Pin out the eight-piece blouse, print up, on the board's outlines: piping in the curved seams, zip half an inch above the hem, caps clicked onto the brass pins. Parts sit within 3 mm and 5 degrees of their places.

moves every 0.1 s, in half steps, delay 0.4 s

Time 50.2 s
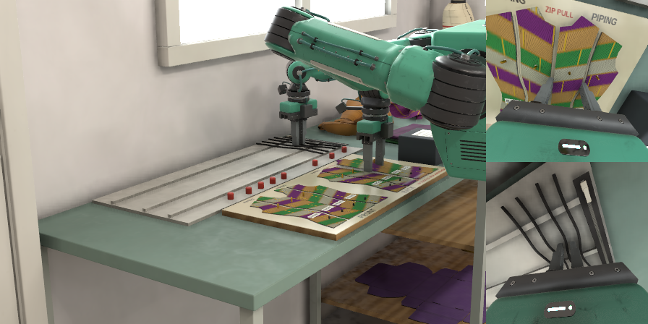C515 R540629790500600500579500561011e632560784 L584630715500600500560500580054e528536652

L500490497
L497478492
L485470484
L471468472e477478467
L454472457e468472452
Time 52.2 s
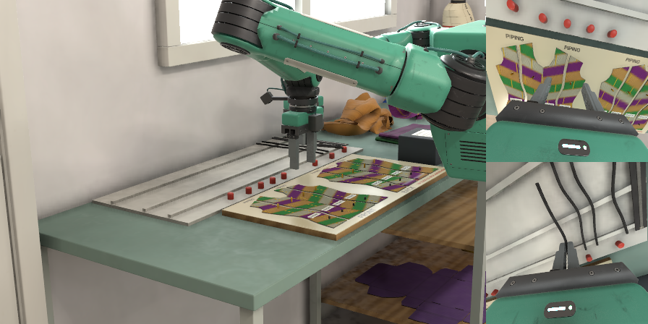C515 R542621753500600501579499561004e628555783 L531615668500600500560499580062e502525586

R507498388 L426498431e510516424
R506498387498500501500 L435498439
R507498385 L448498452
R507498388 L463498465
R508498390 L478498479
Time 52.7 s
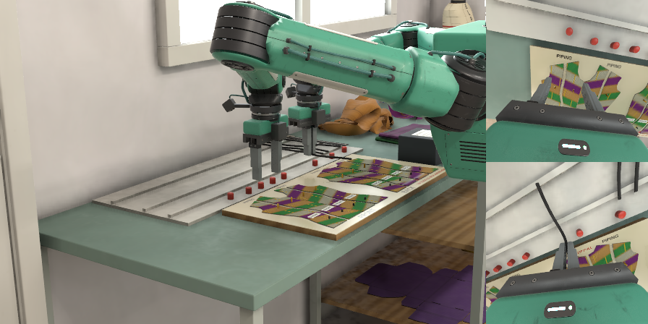C515 R543621722500600501579499561004e616554777 L510615649500600501561499580062e503529561

R508500390e432500449 L489498489
R507498388e432498441 L496498495
R508498390e432502439 Le499498506
R509502397e438506437
R507506408 Le497488510
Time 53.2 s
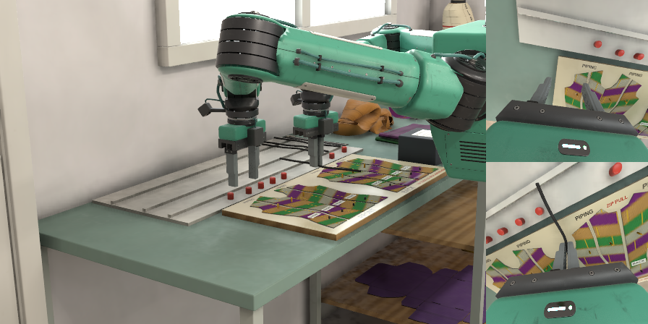C515 R544621692500600501579500561004e599555766 L500615641500600501560499580062e505532551

R506512429
R504508446
R504510466
R504504482
R502502493
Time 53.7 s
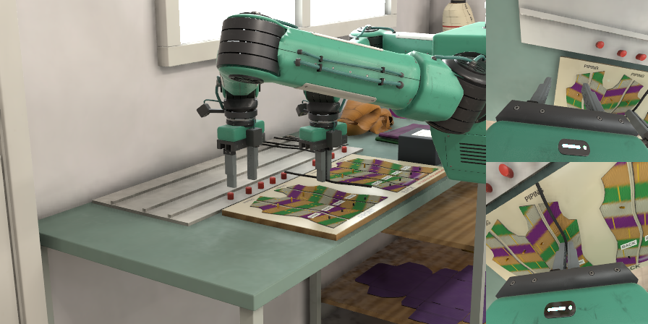C515 R545622668500600501579500561004e585555752 L500614640500600500560500580062e505532551

hold
hold
hold
hold
hold
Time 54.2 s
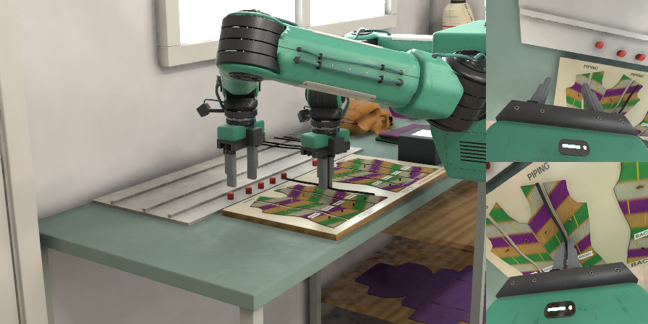C515 R546624661500600501579500561004e580556746 L500615641500600500560500580062e505531552

R505498504 L504498502
hold
R502498503
hold
hold
R503498500
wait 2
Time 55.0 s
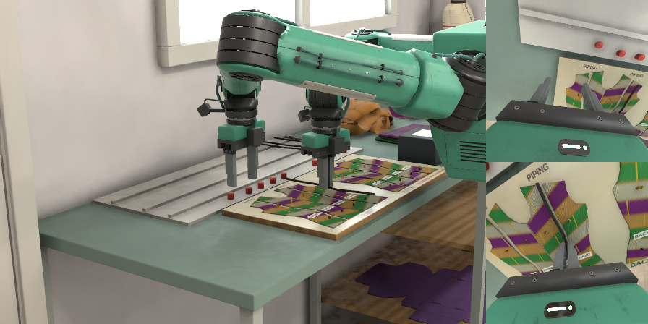C515 R546624662500600501579500561004e580556746 L500615641500600500560500580062e505531552

R503502500
R502506499500498500500
R502510499
R502510499
R503510500
R501510502
R501510502
R503510500
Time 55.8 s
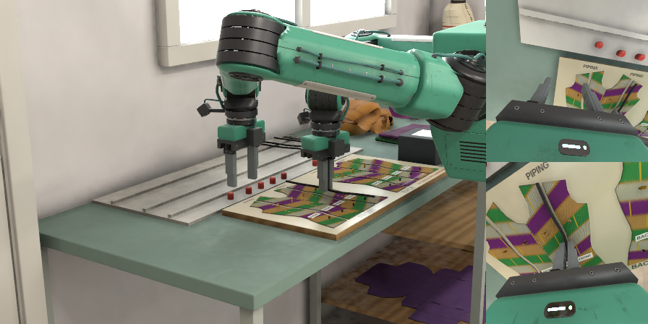C515 R546626661500600501579500562004e580557746 L500615641500600500560500580062e505531552

R503506500
hold
hold
R503500500500500500510
hold
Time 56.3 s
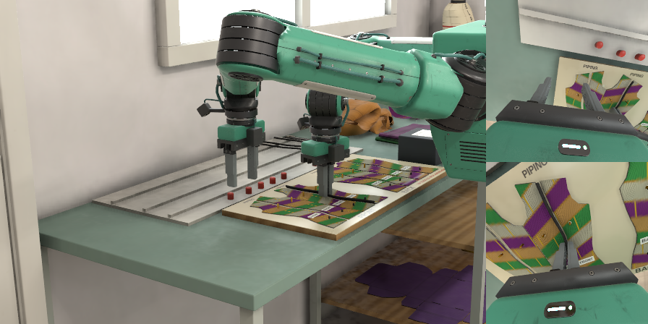C515 R546629662500600501579500562004e580559746 L500615641500600500560500580062e505531552

hold
hold
R501494502
R502484503
R501474514500498500500
R499470528500496500500 L504496502
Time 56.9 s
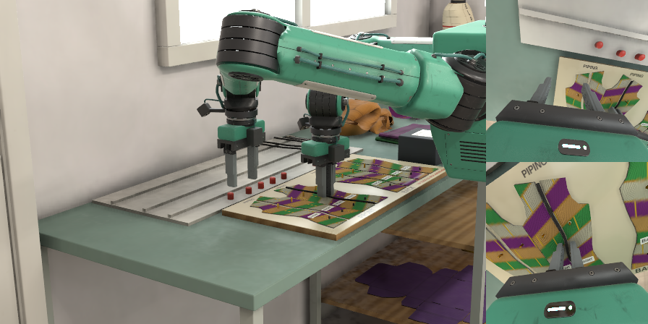C515 R546629662500600501579500562014e580559746 L500615641500600500560500580062e505531552

R496470551498494501500
R495474575498490501500
R492484595500488500500
R491494606502486499500
R490498611500486500500
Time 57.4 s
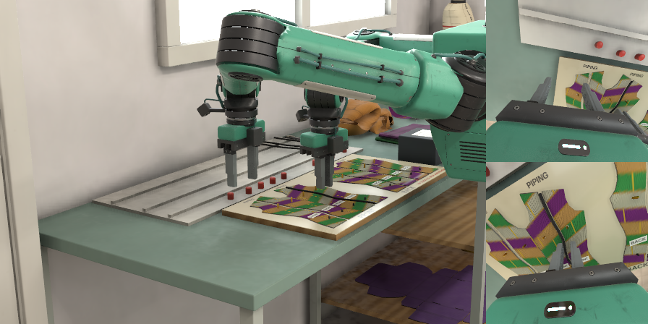C515 R545624666500600500577500563014e582556748 L500615641500600500560500580062e505531552

R490498611500486500500
R490498611500486500500
R490500611500486500500
R490500611501486502500
R490498611503486500500
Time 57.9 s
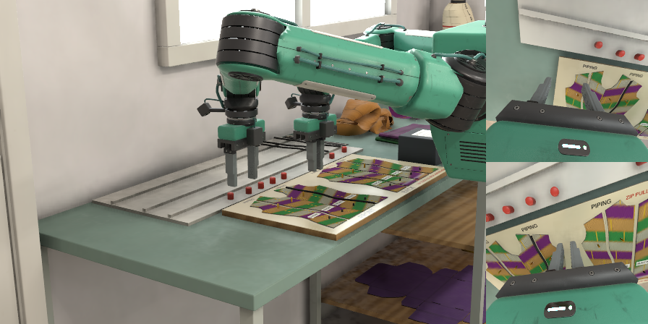C515 R543621692500600500569500572014e597554764 L500615641500600500560500580062e505531552

R490498611502486499500
R490498611500486500500
R492500610501486502500
R492500610501486502500
R489498610500486500500e523498510
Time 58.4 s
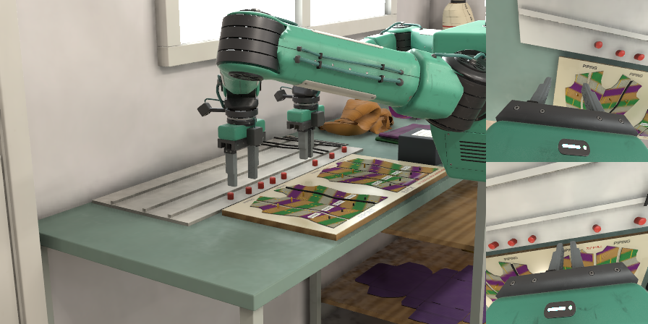C515 R539621722500600500559500581014e613555776 L500614641500600500560500580062e505531552

R489498610500486500500e519498508
R491500606501486502500e515502506
R492502597503488500500
R492504582503490500500
R493506563501492502500
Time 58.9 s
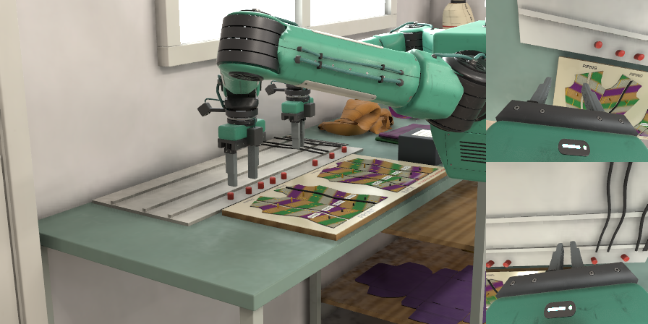C515 R536621752500600499548501588014e623556781 L500615641500600500560500580062e505531552

R497508542500494500500
R498506524
R500502510
R501500504
R502498499501500502500
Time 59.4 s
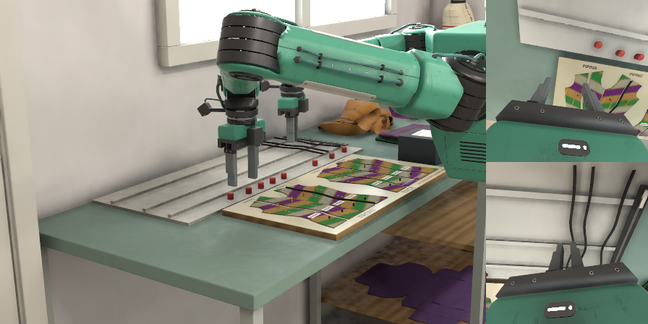C515 R534623776500600499539500592014e626557782 L500614641500600500560500580062e505531552

R502498499
R502498499
hold
hold
R500498497
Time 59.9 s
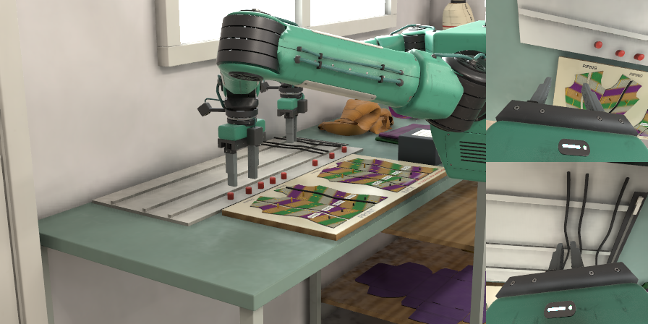C515 R534624777500600500538500592014e626557782 L500614641500600500560500580062e505531552

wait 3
R494508502
R486516505
R490518503
R498514501
R503510500 L502498499
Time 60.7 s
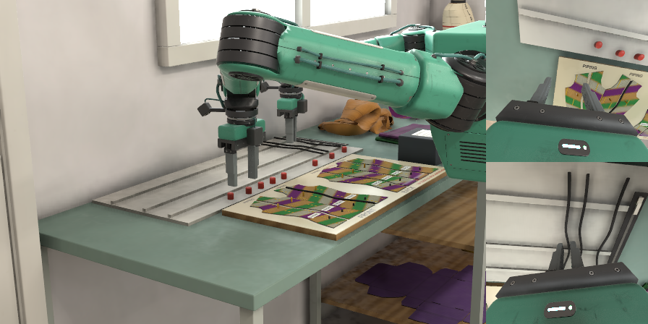C515 R533624777500600500538500592014e625558782 L500614641500600500560500580062e505531552

R502508499
R502504499
hold
R502498499500500500486
hold
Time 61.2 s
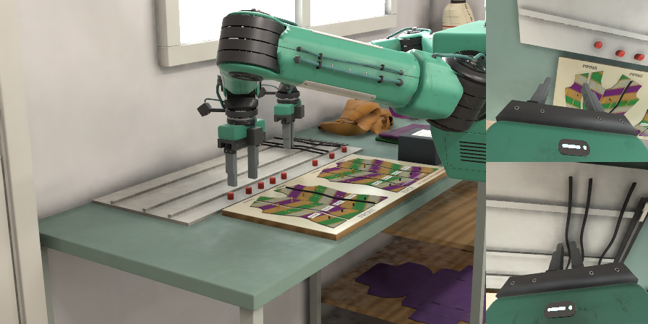C515 R531628778500600500538500592014e624559781 L500614641500600500560500580062e505531552

hold
hold
R502496499 L499498498
R503486498 L488498497
R502476493 L475498494
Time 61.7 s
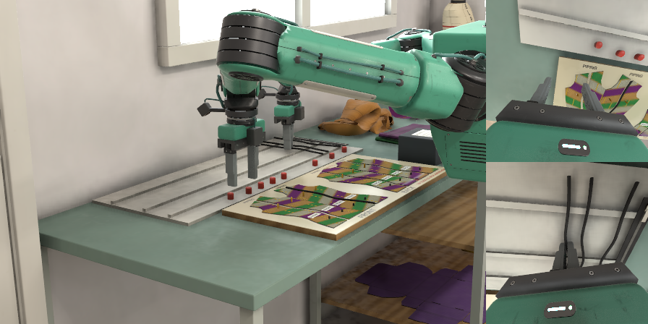C515 R531629778500600500538500592004e623560781 L500614641500600500560500580062e505531552

R501470479 L456498489
R501470462 L439498487
R501476436 L425500482
R499482414 L420498481
R500488402 L423498482
R500494392e469492486 L431498485e494504515
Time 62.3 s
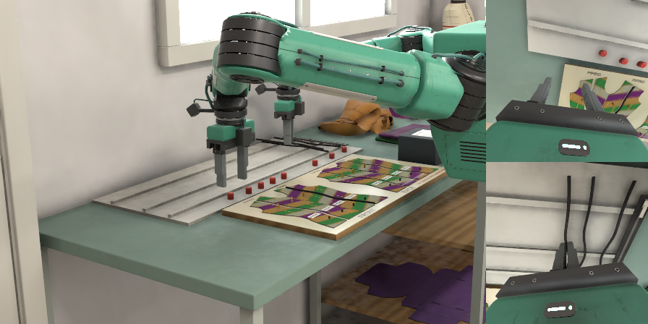C515 R531624775500600500538500592004e624558781 L493614640500600500560500580062e505532551

R500498389 L446498489
R500500389 L460496491498500501500
R501498390 L477498493
R501498390 L488498497
R501498390
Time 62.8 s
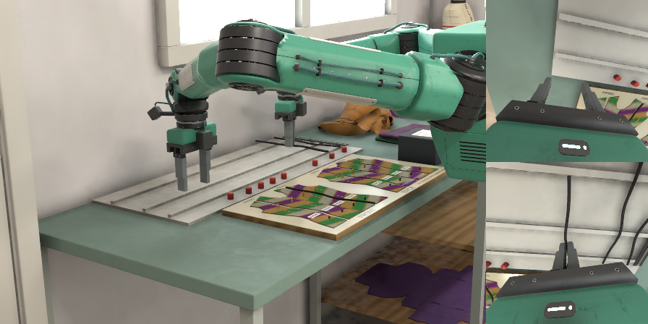C515 R531621747500600501538500592004e618555778 L471615636500600501560499580062e505535551

R500498389
R500498389e445500462
R501498390e444494457
R501498390
R501498390500498500500
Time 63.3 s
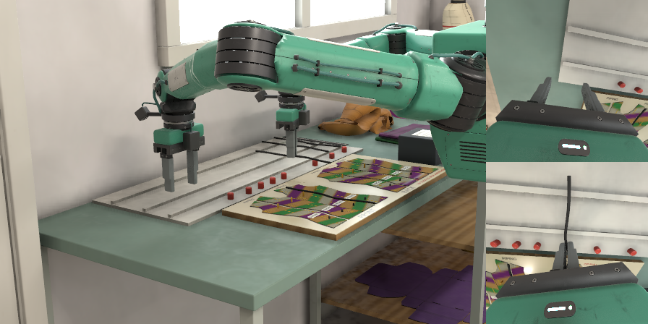C515 R530621717500600500539500592004e605555771 L467615635500600500560500580062e504535552

R500496389
R501498390
R501498390
R501498390
R501498390
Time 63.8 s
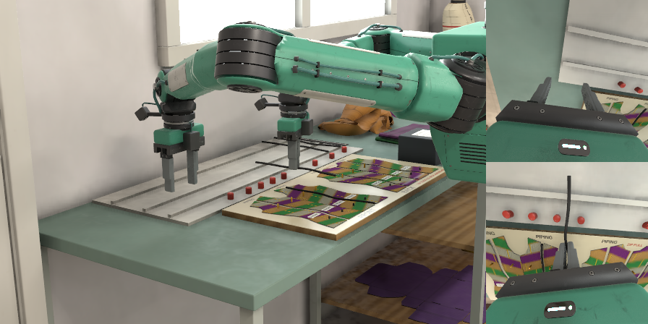C515 R530621690500600501538499593004e593555760 L467615634500600500560500580062e504536552

R501500393
R501502400
R501506410
R502508430
R502510448
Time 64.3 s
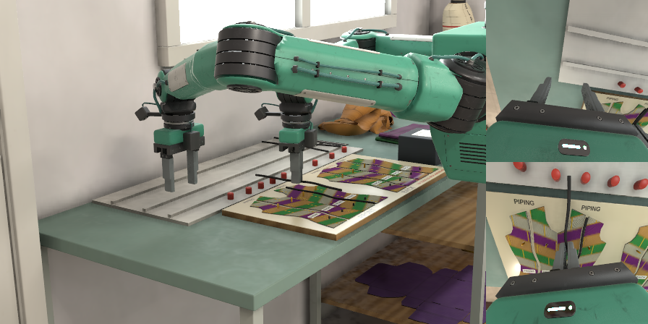C515 R530621658500600501538499593004e575556737 L467615634500600500560500580062e504536552

R501508469
R501504482
R502502493
R503500498
hold
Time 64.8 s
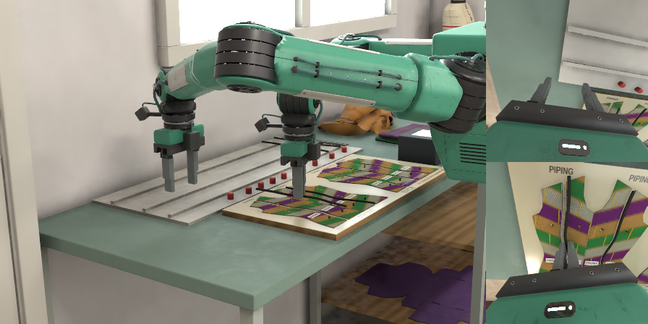C515 R529624641500600501538499593004e569557725 L467615635500600500560500580062e504536552

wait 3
R502498503
hold
R504498502
hold
hold
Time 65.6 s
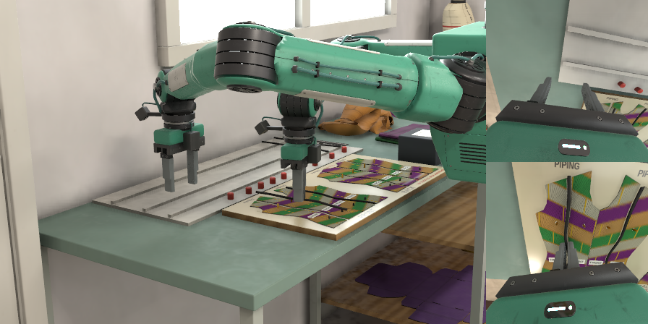C515 R529624640500600501538500593004e568558723 L467615634500600500560500580062e504536552

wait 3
R503502500
R503508500
R503514500
R503514500
R503514500500502500500
R501512502
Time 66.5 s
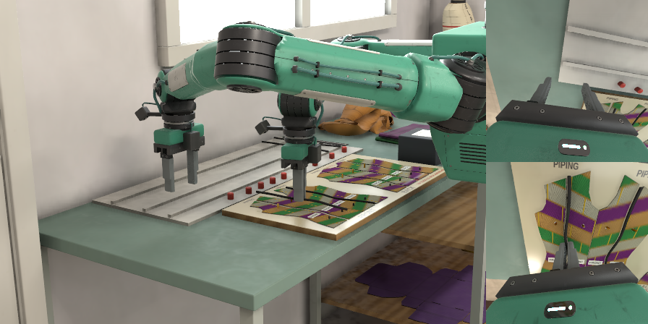C515 R530624640500600501538500593004e568558723 L467615635500600500560500580062e504536552

R501508502
hold
hold
R502500499498500501510
hold
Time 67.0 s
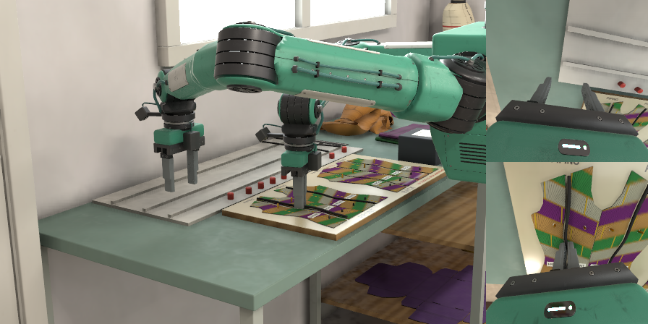C515 R530629640500600501538499592004e568560722 L467615635500600500560500580062e504536552

R503500500500500500500
hold
R502494503
R504484505
R503474513
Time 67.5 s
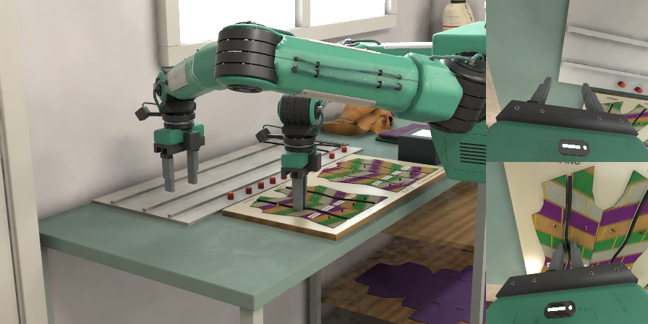C515 R529629640500600500538500592014e568561723 L467615635500600500560500580062e504536552

R504468528
R505470549
R507476571
R507484588
R507492601
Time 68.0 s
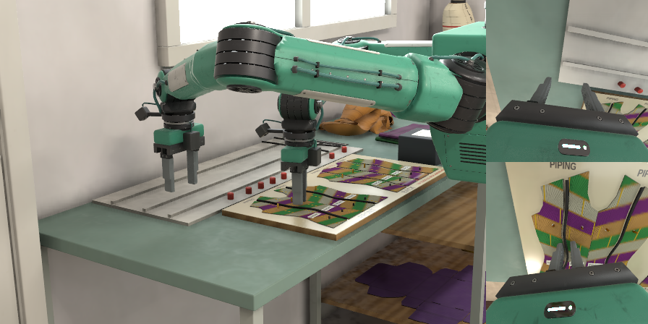C515 R530624643500600500538500592014e569558725 L467615634500600500560500580062e504536552

R508498605
R508498605
R510498604
R508498605
R508500605e555494561
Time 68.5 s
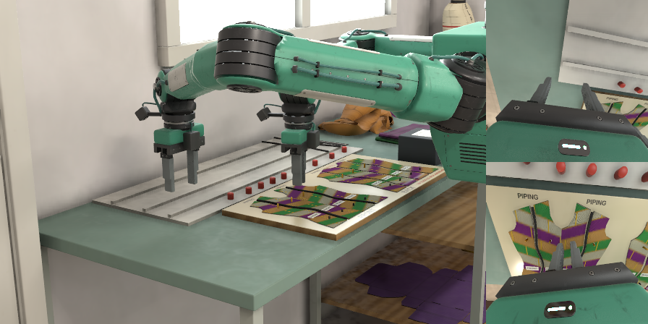C515 R531621663500600500538500592014e577556740 L467615635500600500560500580062e504536552

R508500605
R510500604
R509500607
R506496606
R508498605
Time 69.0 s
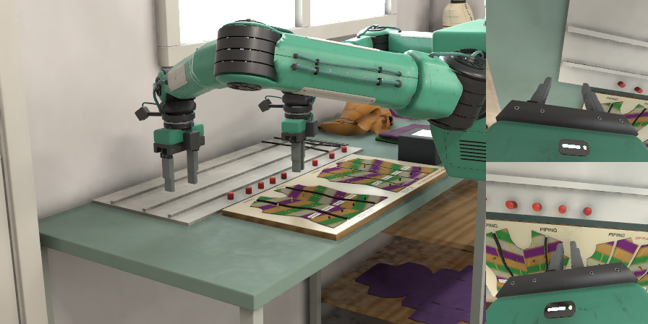C515 R533621694500600500538501592014e595554762 L467614635500600500560500580062e504534552

R510498604
R510498604
R508498605
R508500605
R508498605
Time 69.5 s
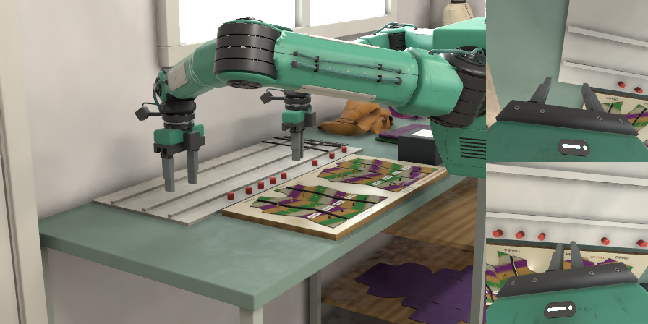C515 R534621723500600500538500592014e611555774 L467615635500600500560500580062e504534552

R508498605
R508498605
R508500605
R509500599
R508502592
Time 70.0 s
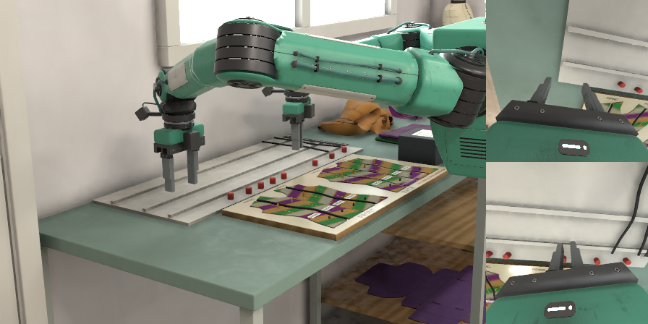C515 R536621751500600499538501592014e624556781 L467615635500600500560500580062e504534552

R506504576
R504508558
R503508540
R504506525
R503502513e494498499
